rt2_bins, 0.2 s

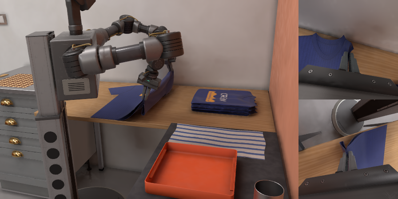R 360 -13 135, -27 18 -94, -86 40 32, 5. L 608 543 138, 30 32 -90, 90 -41 16, 6. Base. Camera 222 -1460 628, 11 94 -33, 99 -12 -4

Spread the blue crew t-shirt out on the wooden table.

0 137 124 117 129 129 128 239 137 124 118 131 130 128 239 128 128 128
